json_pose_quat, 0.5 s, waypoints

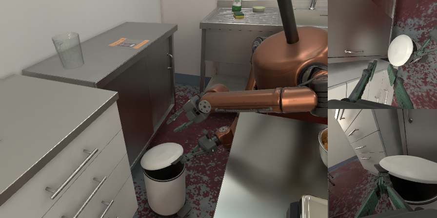R 735 189 437, 91 33 -25, 32 -94 -5, 0. L 776 204 685, 58 -37 -73, -57 45 -69, 39. Camera 854 1012 1316, -3 -83 -56, -100 8 -6
{"right": {"position": [0.735, 0.189, 0.437], "rotation": [0.119, -0.782, -0.116, -0.601], "gripper": 0.000}, "left": {"position": [0.776, 0.204, 0.685], "rotation": [0.188, -0.418, 0.830, -0.318], "gripper": 0.039}}

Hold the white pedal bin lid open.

{"right": {"position": [0.770, 0.138, 0.533], "rotation": [0.120, -0.782, -0.116, -0.600]}, "left": {"position": [0.800, 0.175, 0.611], "rotation": [0.212, -0.352, 0.850, -0.328]}}
